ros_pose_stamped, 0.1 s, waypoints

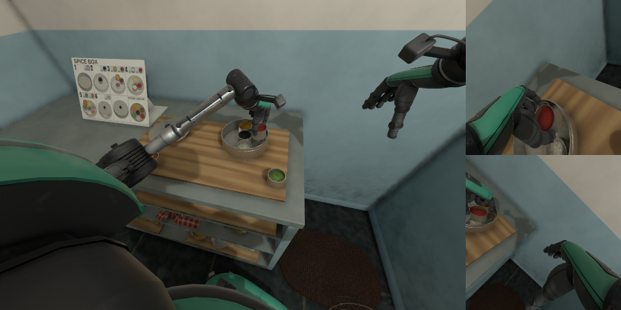R 581 -80 255, 0 0 -100, 91 42 0, 96, tips 15 -12 123, 21 106 124, 4 106 125, -13 107 122, -28 104 102. L 582 222 121, 0 0 -100, -100 7 0, 35, tips 15 -13 124, 15 -80 125, 6 -45 62, -11 -42 56, -22 -42 51. Base. Camera 113 42 506, 57 38 -73, 50 -86 -5
right_pose: {position: {x: 0.5808, y: -0.0800, z: 0.2553}, orientation: {x: -0.540, y: -0.842, z: 0.000, w: 0.003}}
right_gripper: {position: 0.0960}
right_thumb: {thumb_x: 0.0150, thumb_y: -0.0120, thumb_z: 0.1231}
right_index: {index_x: 0.0211, index_y: 0.1056, index_z: 0.1242}
right_middle: {middle_x: 0.0040, middle_y: 0.1063, middle_z: 0.1253}
right_ring: {ring_x: -0.0125, ring_y: 0.1067, ring_z: 0.1216}
right_little: {little_x: -0.0281, little_y: 0.1044, little_z: 0.1022}
left_pose: {position: {x: 0.5817, y: 0.2221, z: 0.1212}, orientation: {x: -0.682, y: 0.732, z: 0.002, w: 0.000}}
left_gripper: {position: 0.0347}
left_thumb: {thumb_x: 0.0153, thumb_y: -0.0126, thumb_z: 0.1242}
left_index: {index_x: 0.0145, index_y: -0.0798, index_z: 0.1251}
left_middle: {middle_x: 0.0062, middle_y: -0.0448, middle_z: 0.0625}
left_ring: {ring_x: -0.0105, ring_y: -0.0422, ring_z: 0.0560}
left_little: {little_x: -0.0221, little_y: -0.0421, little_z: 0.0509}
base: {forward: 0.0000, left: 0.0000, turn_left: 0.000}

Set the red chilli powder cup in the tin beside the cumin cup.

right_pose: {position: {x: 0.5808, y: -0.0794, z: 0.2561}, orientation: {x: -0.541, y: -0.841, z: 0.000, w: 0.001}}
left_pose: {position: {x: 0.5818, y: 0.2233, z: 0.1188}, orientation: {x: -0.681, y: 0.732, z: 0.003, w: -0.002}}
left_gripper: {position: 0.0192}
left_thumb: {thumb_x: 0.0159, thumb_y: -0.0212, thumb_z: 0.1236}
left_index: {index_x: 0.0153, index_y: -0.0707, index_z: 0.1242}
left_middle: {middle_x: 0.0063, middle_y: -0.0448, middle_z: 0.0624}
left_ring: {ring_x: -0.0107, ring_y: -0.0425, ring_z: 0.0558}
left_little: {little_x: -0.0213, little_y: -0.0411, little_z: 0.0516}
base: {forward: -0.0001, left: -0.0001, turn_left: 0.000}
